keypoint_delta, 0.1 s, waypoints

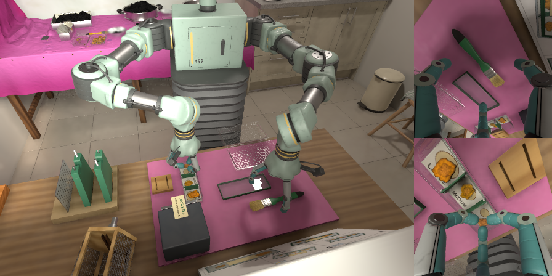R -64 652 569, 0 100 0, -63 0 78, 16, tips 0 -17 132, 14 8 132, -14 8 132. L 209 608 452, 2 100 2, 13 2 -99, 126, tips 0 70 147, 61 -36 147, -62 -36 147. Base. Camera 688, 1 67 74, 100 -1 0

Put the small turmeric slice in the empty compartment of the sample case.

R500500499505500496495500508t500495500i504502500m496502500 L494498503471500513525501485t500494499i491505499m509505499 B500500500
